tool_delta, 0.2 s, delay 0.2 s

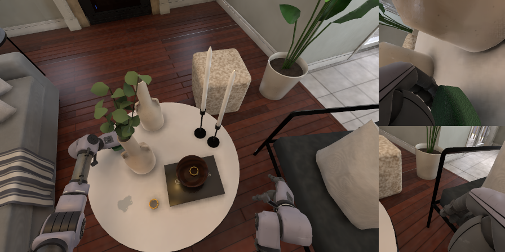R 300 703 124, -26 92 27, 75 2 66, 96, tips 15 -12 123, 26 105 124, 5 106 125, -16 106 122, -40 102 103. L -391 831 386, -18 88 43, -92 0 -39, 39, tips 15 -18 125, 23 -73 126, 5 -72 125, -13 -68 122, -32 -66 110. Base. Camera 877, 0 86 51, 100 0 0

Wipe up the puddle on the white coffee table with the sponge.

R500500500 L513535433497500494488t500496499i500503500m500502500r501503499l500500500 B500500500
